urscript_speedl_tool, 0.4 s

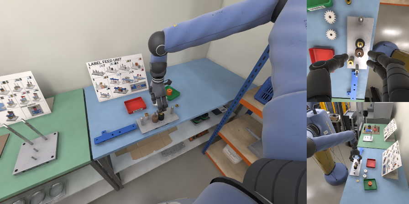R 22 526 514, 0 100 1, 44 1 -90, 53, tips 0 -39 177, 15 37 178, -15 37 178. Base. Camera 675, 0 70 72, 100 0 0

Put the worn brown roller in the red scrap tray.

speedl(in_tool([-0.031, 0.009, 0.017, 0.00, -0.01, 0.00]), a=5)
rq_move(166)
set_thumb([0.000, 0.000, 0.000])
set_index([0.000, 0.000, 0.000])
set_middle([0.000, 0.000, 0.000])
set_base([0.000, 0.000, -0.002])
